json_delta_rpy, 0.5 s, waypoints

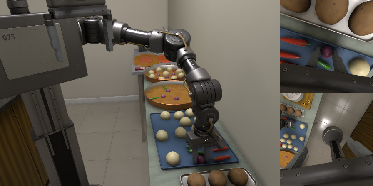R 480 64 487, 0 0 -100, 0 -100 0, 110. L 581 401 20, 0 0 -100, -45 -90 0, 36. Base. Camera 909 -89 578, -74 51 -43, 59 80 -6

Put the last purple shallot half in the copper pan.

{"right": {"position": {"x": 0.1, "y": 0.1, "z": -0.1}}, "left": {"position": {"x": 0.9, "y": 0.2, "z": 0.8}, "rotation": {"roll": 0.0, "pitch": -0.1, "yaw": 0.0}, "grip": 0.27}, "base": {"forward": -0.2, "left": 0.0, "turn_left": 0.0}}
